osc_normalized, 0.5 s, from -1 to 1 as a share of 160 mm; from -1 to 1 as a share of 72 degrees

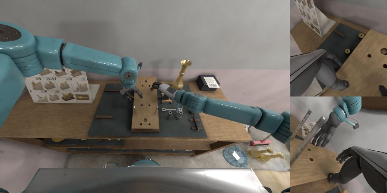R 492 -71 141, 44 36 -83, 57 60 56, 51, tips 22 18 124, 24 84 126, 6 84 125. L 466 55 138, -1 -49 -87, -19 -86 48, 56, tips 15 -9 124, 24 -76 126, 6 -84 125. Base. Head 0 52. Camera 128 0 580, 61 0 -79, 0 -100 0

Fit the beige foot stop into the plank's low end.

[0.000, 0.002, 0.085, 0.000, 0.000, 0.000, -0.23, -0.025, -0.033, 0.003, 0.000, 0.000, 0.000, 0.000, 0.000, 0.000, 0.012, 0.044, 0.097, 0.023, -0.019, -0.067, -0.24, 0.000, 0.000, 0.000, -0.001, -0.031, -0.001, 0.000, 0.000, 0.000, 0.000, 0.000, 0.000, 0.000, 0.000]
